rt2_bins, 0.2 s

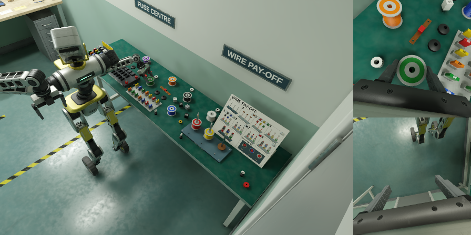R 296 -273 437, 0 0 -100, 0 100 0, 110. L 91 513 53, 54 20 -82, 34 -94 0, 66. Base. Camera 1240 -406 1315, -43 48 -77, 71 71 4

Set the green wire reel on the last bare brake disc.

0 128 128 128 128 128 128 0 145 126 148 128 128 130 121 128 128 128
